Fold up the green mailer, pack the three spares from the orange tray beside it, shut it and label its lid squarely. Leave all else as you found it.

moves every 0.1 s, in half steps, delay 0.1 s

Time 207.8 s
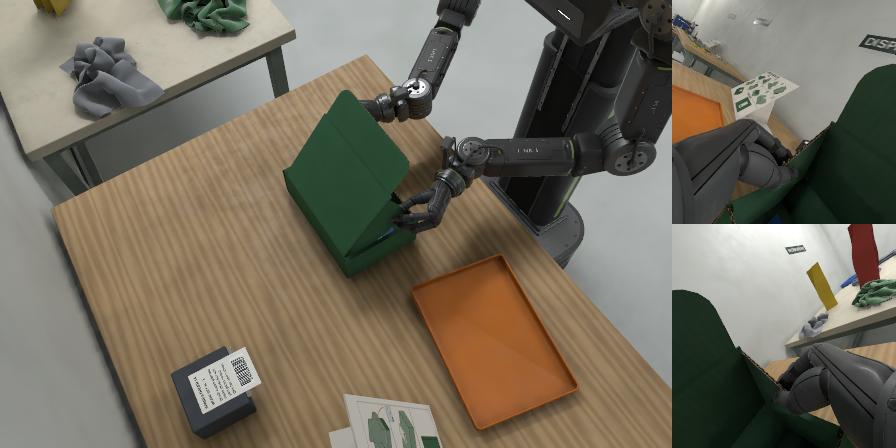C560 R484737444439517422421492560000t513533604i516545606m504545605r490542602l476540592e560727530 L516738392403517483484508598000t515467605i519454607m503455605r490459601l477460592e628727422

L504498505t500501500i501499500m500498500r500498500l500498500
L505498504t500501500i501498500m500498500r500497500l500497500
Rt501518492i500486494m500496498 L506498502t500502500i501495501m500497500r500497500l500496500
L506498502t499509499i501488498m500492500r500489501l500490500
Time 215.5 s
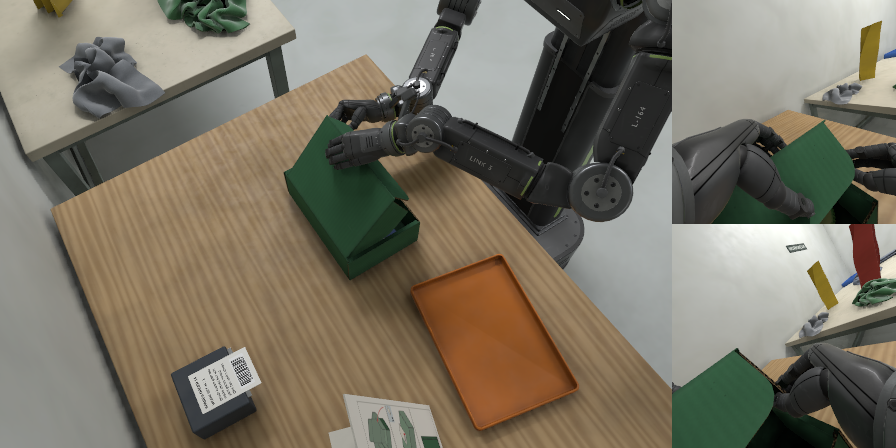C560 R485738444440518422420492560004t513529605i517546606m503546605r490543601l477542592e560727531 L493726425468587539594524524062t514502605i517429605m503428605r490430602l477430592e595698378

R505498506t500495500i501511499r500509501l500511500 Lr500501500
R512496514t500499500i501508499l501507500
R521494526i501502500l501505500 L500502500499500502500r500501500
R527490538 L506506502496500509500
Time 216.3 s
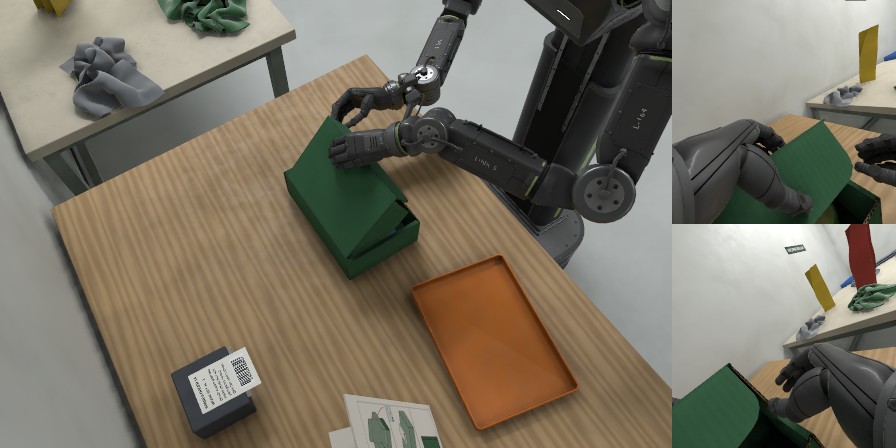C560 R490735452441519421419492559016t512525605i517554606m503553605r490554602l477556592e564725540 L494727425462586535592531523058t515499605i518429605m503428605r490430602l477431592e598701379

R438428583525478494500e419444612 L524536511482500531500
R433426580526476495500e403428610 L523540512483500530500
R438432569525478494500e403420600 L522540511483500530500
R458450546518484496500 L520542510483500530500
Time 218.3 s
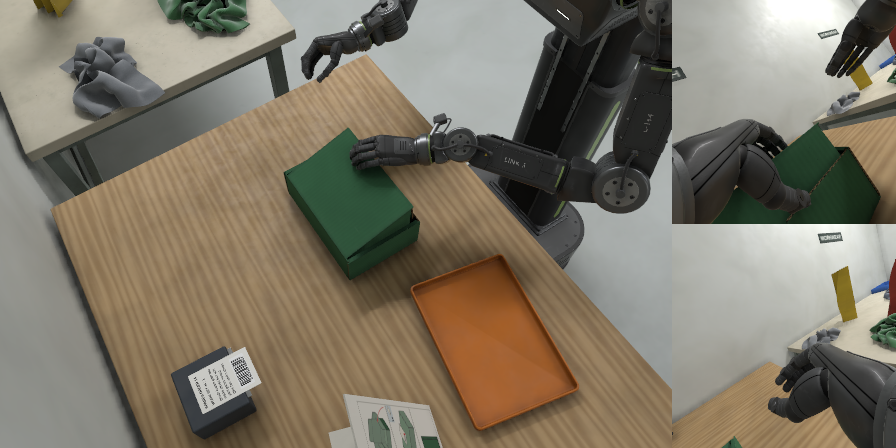C560 R476720470457538418410487541016t512525605i517554606m503553605r490554602l477556592e545710565 L503742432439578515579560507056t515496605i518427605m503427605r489429602l477433592e616719396

L526528515484506478500t500502500
L517532508484504488500e488490489
R503498500 L509530504486502495500t500499500
L506530502488502499500
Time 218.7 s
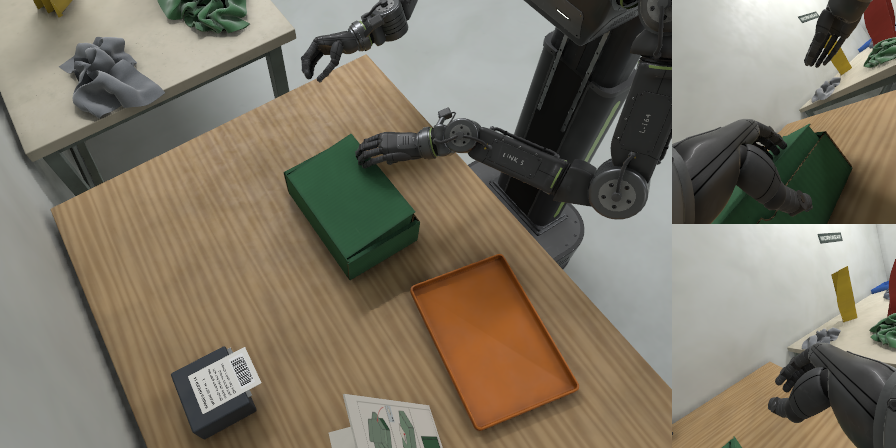C560 R476720471457538418410487541016t512525605i517554606m503553605r490554602l477556592e545710566 L507746434450586511586551501061t515498605i517425605m503424605r489427602l477431592e613715390

L506530502490502500500
L506530502490502500500m501502500
L504526501490502500500i501502500m501503500
L504518501
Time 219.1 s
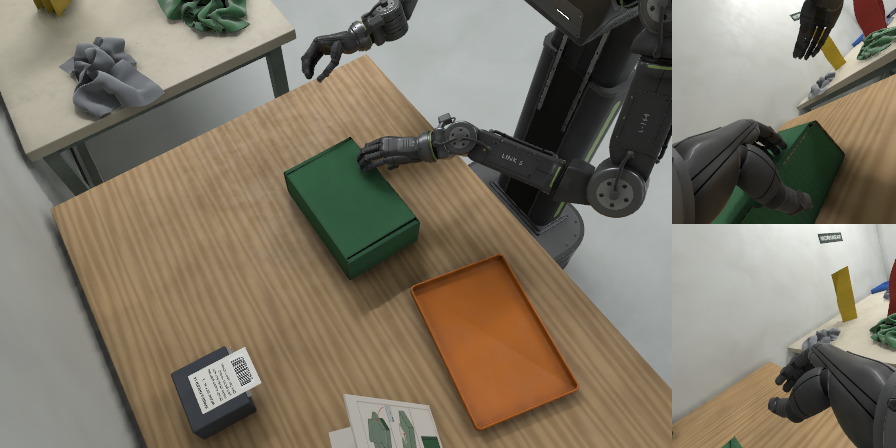C560 R476720470457538418410487541016t512525605i517554606m503553605r490554602l477556592e545710565 L507751434450587505586550496061t515498605i518425605m503424605r489427602l477431592e613715391

L503510502i500502500m500504500
Li500502500
hold
hold
L503480500t498496500i500506500m500505500r500503500l500503500
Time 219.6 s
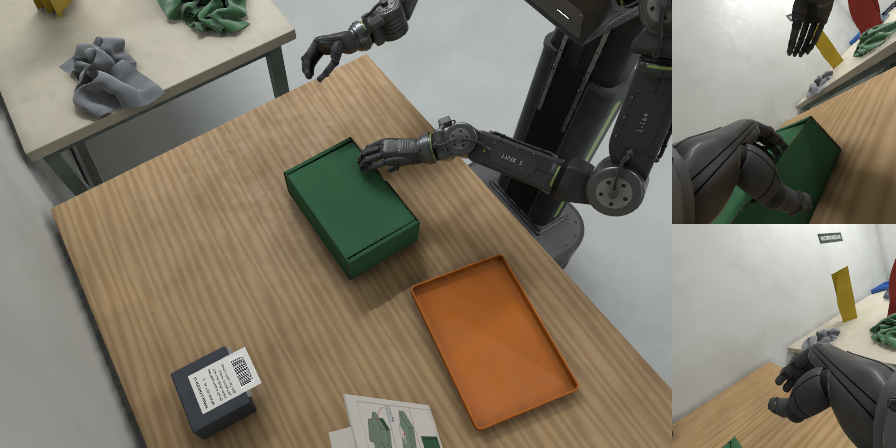C560 R476720470457538418410487541016t512525605i517554606m503553605r490554602l477556592e545710565 L508753434450586503586550494060t515498605i518427605m503425605r489427602l477431592e613716392

L503460500t498491500i500511500m500509500r500509500l500505500
L501444498t498488500i500513500m500512500r500512500l500505500
L500442500t499488500i500507500m500512500r500512500l500505500
L500458500t500489500i500504500m500505500r500506500l500505500
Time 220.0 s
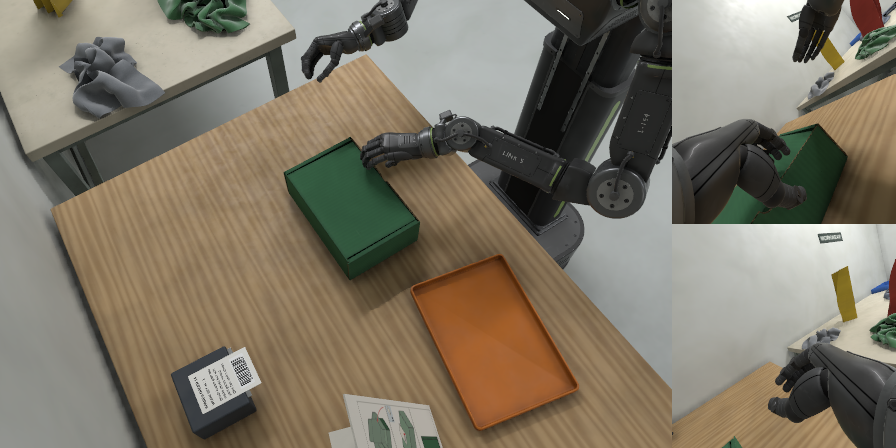C560 R476720470457538418410487541016t512525605i517554606m503553605r490554602l477556592e545710565 L508747434450587503586550495038t513488605i518439605m503435605r489437603l477436592e613715390

Lt500497500i500503500m500505500r500503500
Lt500496500
L503496500t501491498i499504499
Lt500498500i500501500
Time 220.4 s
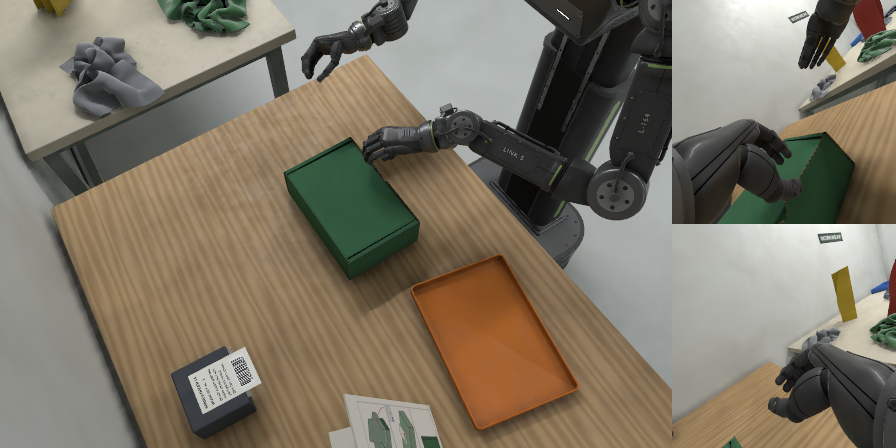C560 R476720470457538418410487541016t512525605i517554606m503553605r490554602l477556592e545710565 L508744434450587503587550494027t513482605i518442605m503441605r489441603l477440592e612713388

Lt500492498i500503499m500502499
L500496500t499503501i500499501m501500500
L490486500502502504500m500500501
L474462495502506511500t500504501m500499501e494506511
L451432486503512522500e496514522
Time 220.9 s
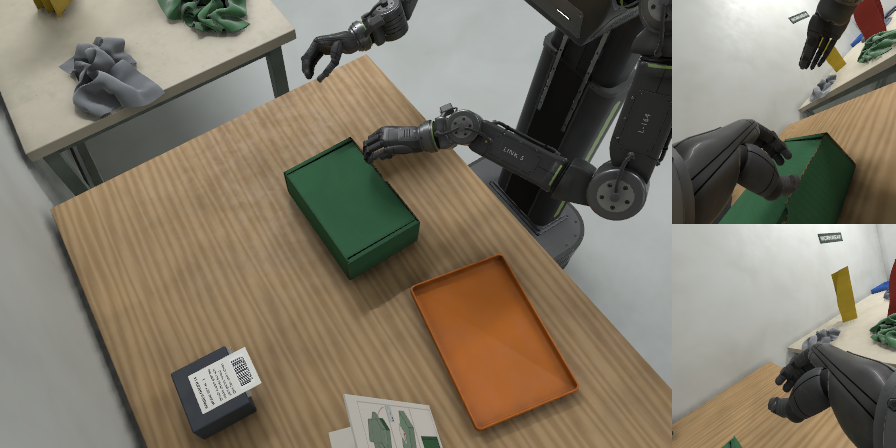C560 R476720470457538418410487541016t512525605i517554606m503553605r490554602l477556592e545710565 L507743434450586504586550494022t512477604i518443605m504443605r489442603l477440592e611713388

L434398468504514538500e498522533
L424364438503510552500e497524540
L428336399501502568500e500528547
L446318352498486583500e504530555
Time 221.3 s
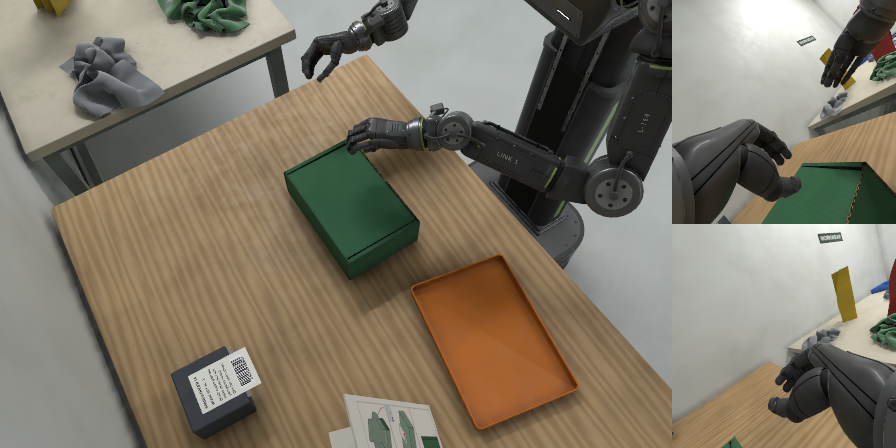C560 R476720470457538418410487541016t512525605i517554606m503553605r490554602l477556592e545710565 L497729430437577509576564490024t513479605i518443605m503442606r489442603l477440592e611716392

L478318303494466591500e507532560
L517334268490444590500
L556366249489428582500
L585402261490420570500e510526557
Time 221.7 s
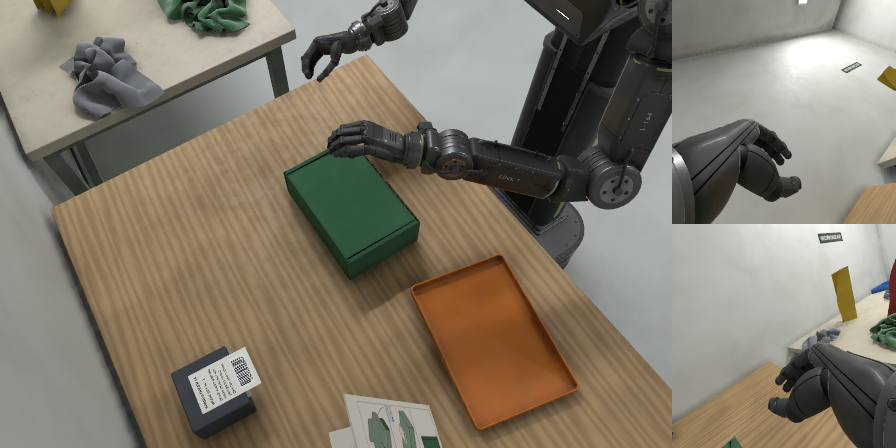C560 R476720470457538418410487541016t512525605i517554606m503553605r490554602l477556592e545710565 L490698403409541498541591494024t513479605i518443605m503442606r489442603l477440592e611720400

L595438296493426552500e507520550
L584464348495438536500e504514538
L558484406497460520500e500508527
L532494454e497506518
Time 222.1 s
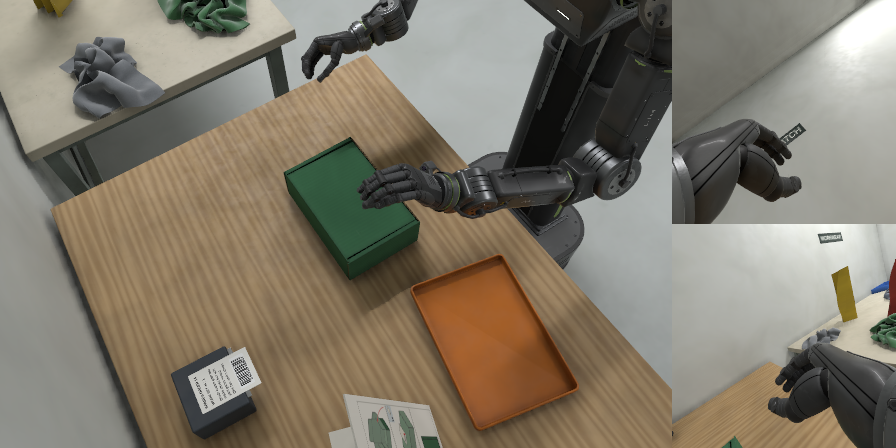C560 R476720470457538418410487541016t512525605i517554606m503553605r490554602l477556592e545710566 L503684367409509461510599500024t513479605i518443605m503442606r489442603l477440592e613723406

L513498482499490504500e494504511
Le495502506
L503498500
hold
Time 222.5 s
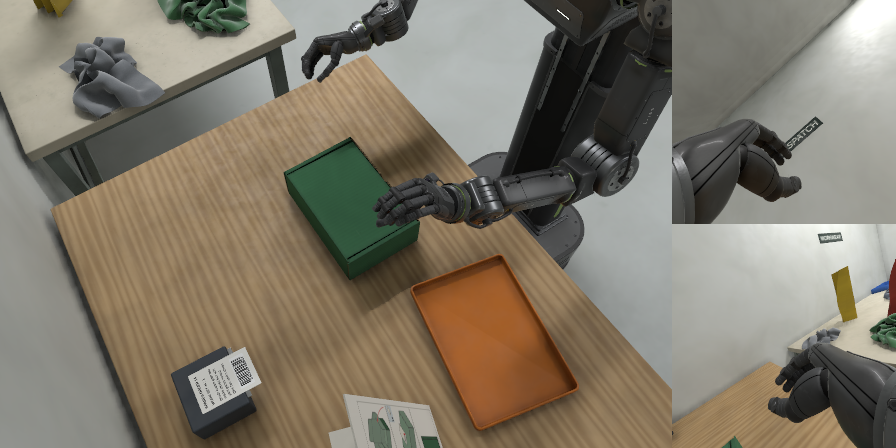C560 R476720470457538418410487541016t512525605i517554606m503553605r490554602l477556592e545710565 L507684361412505452506600500024t513479605i518443605m503442606r489442603l477440592e613724408

hold
B506500500
B517500500
B530500500
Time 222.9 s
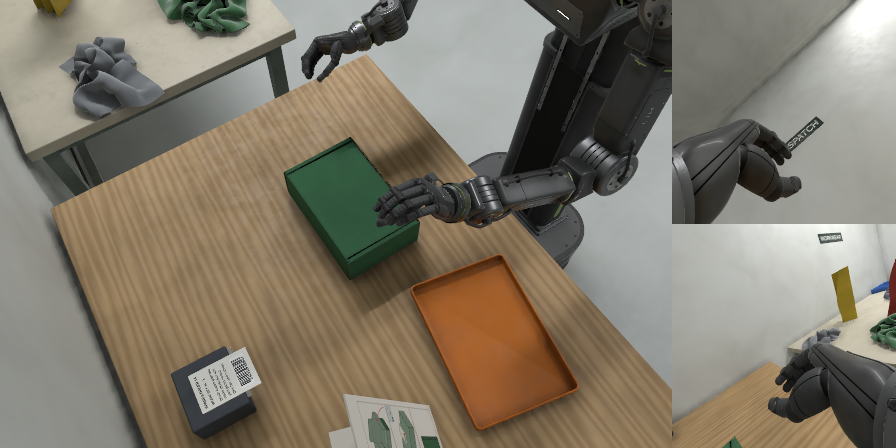C560 R476720470457537418410486541016t512525605i517554606m503553605r490554602l477556592e544710565 L507683361413505452506600500024t513479605i518443605m503442606r489442603l477440592e612724408

L492506494501500498500 B540501500
B548501500
B553501500
B555500500
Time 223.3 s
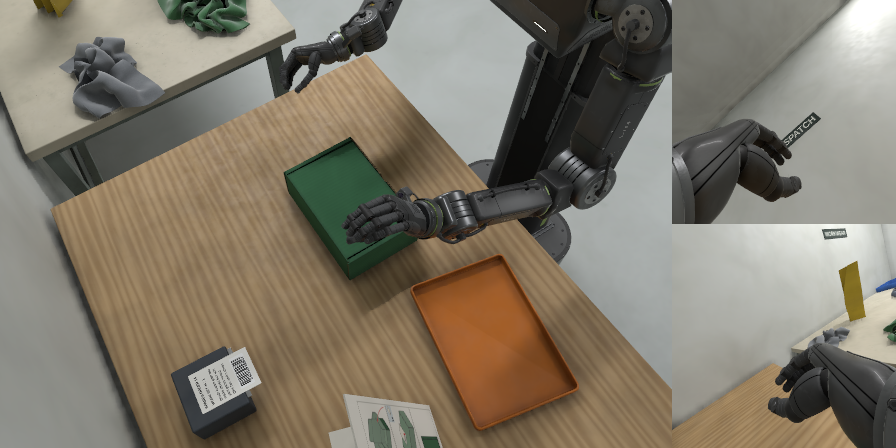C560 R462720462457538418410487541016t512525605i517554606m503553605r490554602l477556592e531710556 L493683352413505452506600500024t513479605i518443605m503442606r489442603l477440592e599724400

B554500500
B551501500
L505496504 B544501500
B534500500
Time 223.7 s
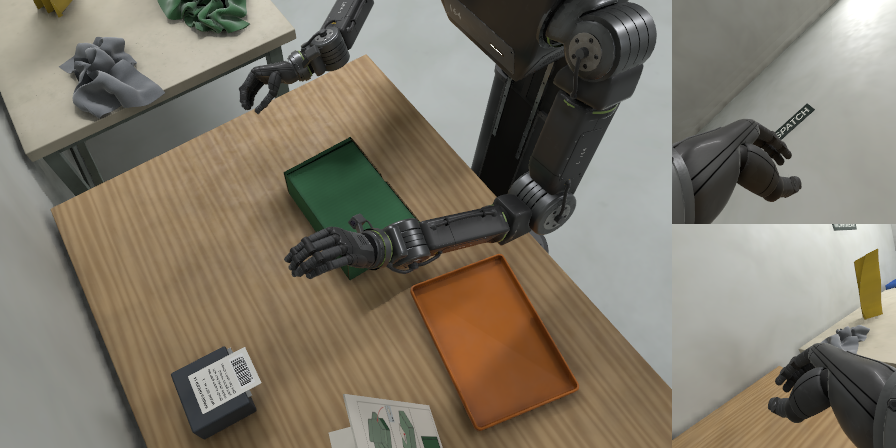C560 R442721449457538418410487541016t512525605i517554606m503553605r490554602l477556592e511710544 L472684340413506452507600500024t513479605i518443605m503442606r489442603l477440592e579724388

B523500500
B511500500
hold
hold
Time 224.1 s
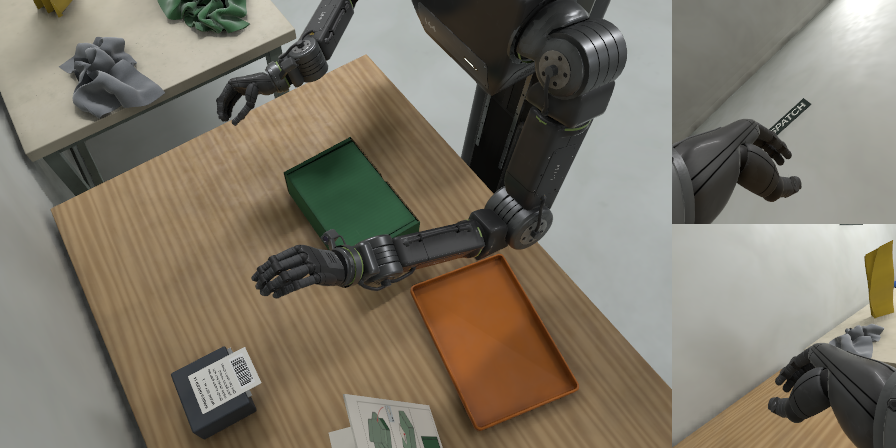C560 R432721443457538418410487541016t512525605i517554606m503553605r490554602l477556592e502709539 L463684334413506452506600500024t513479605i518443605m503442606r489442603l477440592e570724383

hold
hold
L492532494506500489500
L489560492512500481500
